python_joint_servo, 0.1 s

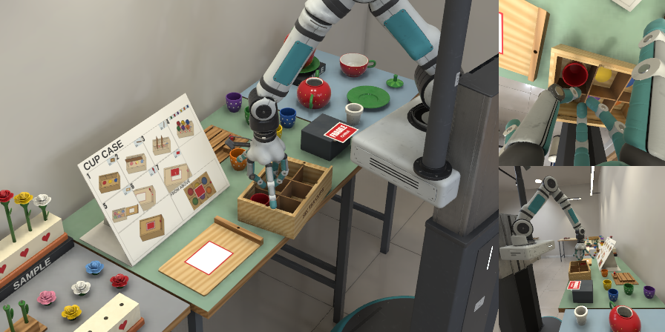R joints -46 31 121 -2 32 160, 359 306 116, -3 -6 -100, -36 -93 7, 15, tips 0 -16 147, 113 -36 129, 9 12 147, -9 12 147, -112 -36 129. Torso joints 753. Base. Camera -849 1550 1435, 58 -56 -59, -70 -71 -1
arm.servo_j([-0.808, 0.535, 2.104, -0.043, 0.567, 2.788])
arm.gripper.move(0.015)
arm.move_thumb(0.000, -0.016, 0.147)
arm.move_index(0.113, -0.036, 0.129)
arm.move_middle(0.009, 0.012, 0.147)
arm.move_ring(-0.009, 0.012, 0.147)
arm.move_little(-0.112, -0.036, 0.129)
torso.move(0.753)
base.move(0.000, 0.000, 0.000)

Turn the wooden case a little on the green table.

arm.servo_j([-0.798, 0.521, 2.136, -0.063, 0.532, 2.498])
arm.gripper.move(0.035)
arm.move_thumb(0.000, -0.027, 0.147)
arm.move_index(0.112, -0.037, 0.130)
arm.move_middle(0.016, 0.022, 0.147)
arm.move_ring(-0.015, 0.022, 0.147)
arm.move_little(-0.112, -0.036, 0.130)
